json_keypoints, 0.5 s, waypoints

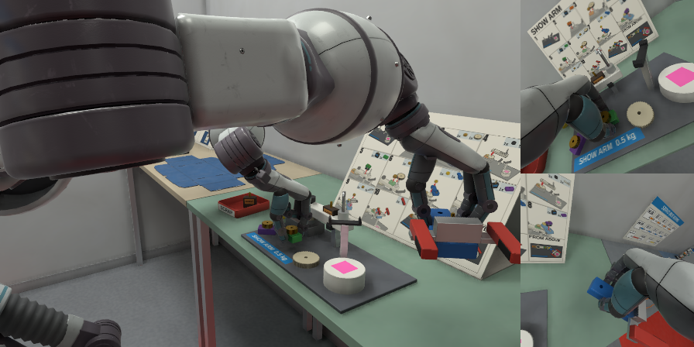R 774 -405 195, 0 0 -100, 91 -41 0, 29, tips 23 33 153, 31 83 154, 7 83 155. L 635 -66 46, 4 1 -100, -96 -26 -4, 12, tips 21 -36 154, 23 -80 155, 9 -56 79. Base. Camera 332 -915 458, 25 93 -28, 96 -26 -2
{"right": {"points": [773.9, -405.2, 315.4, 751.9, -395.3, 195.3, 796.9, -415.5, 195.5], "thumb": [23.0, 33.3, 152.8], "index": [30.7, 82.9, 154.3], "middle": [6.6, 83.0, 154.6]}, "left": {"points": [630.5, -67.2, 165.4, 619.8, -70.5, 44.9, 650.4, -62.2, 46.1], "thumb": [21.3, -35.7, 153.6], "index": [23.2, -79.6, 154.9], "middle": [8.9, -56.0, 78.8]}, "base": [0.0, 0.0, 0.000]}

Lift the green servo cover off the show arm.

{"right": {"points": [773.1, -404.7, 317.1, 757.7, -398.2, 197.0, 789.2, -412.4, 197.2], "thumb": [26.7, 71.2, 137.9], "index": [29.6, 57.3, 145.3], "middle": [6.7, 68.0, 147.8]}, "left": {"points": [629.1, -67.3, 139.9, 623.9, -69.0, 19.6, 643.2, -63.8, 20.4], "thumb": [22.3, -42.6, 151.6], "index": [24.1, -73.1, 153.1], "middle": [8.9, -55.9, 79.7]}, "base": [-0.2, 0.0, 0.000]}
